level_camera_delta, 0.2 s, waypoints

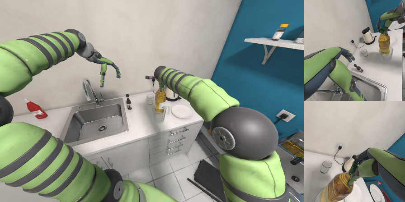R 71 382 649, 7 95 31, 19 -32 93, 31, tips 15 19 148, 23 66 144, 5 65 144. L -253 286 569, 0 100 0, -44 0 -90, 118, tips 15 27 141, 23 -110 144, 6 -110 144. Camera 736, 0 62 79, 100 0 0

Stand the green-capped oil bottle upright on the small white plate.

R506439501501500501485t504535497i497475490m500488495 L500500500
